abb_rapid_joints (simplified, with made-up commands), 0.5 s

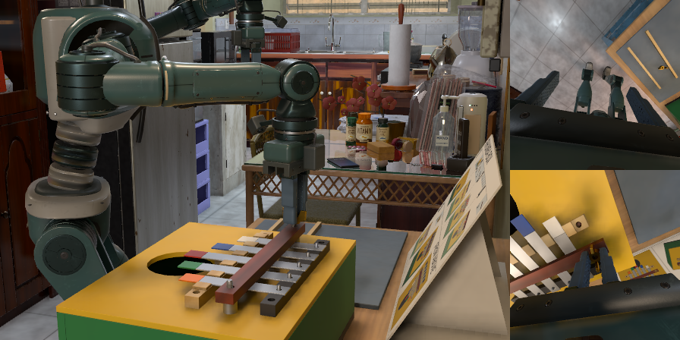R joints 102 100 -103 104 -92 89 -130, 318 -536 193, 0 0 -100, 72 69 0, 17. L joints 110 39 -88 110 -70 98 -108, 395 133 349, 0 0 -100, 0 -100 0, 110. Torso joints 443. Base. Camera 36 -1523 498, 21 95 -22, 98 -22 -1
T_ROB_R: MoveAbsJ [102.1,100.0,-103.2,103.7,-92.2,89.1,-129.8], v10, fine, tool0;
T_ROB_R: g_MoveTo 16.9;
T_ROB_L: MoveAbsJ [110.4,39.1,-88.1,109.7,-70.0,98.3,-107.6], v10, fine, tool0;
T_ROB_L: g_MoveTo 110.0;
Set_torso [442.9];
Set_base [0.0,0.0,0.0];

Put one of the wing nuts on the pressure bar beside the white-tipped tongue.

T_ROB_R: MoveAbsJ [101.1,100.0,-103.1,103.7,-92.2,88.2,-121.3], v10, fine, tool0;
T_ROB_R: g_MoveTo 9.2;
T_ROB_L: MoveAbsJ [110.3,39.1,-88.1,109.6,-70.0,98.3,-107.6], v10, fine, tool0;
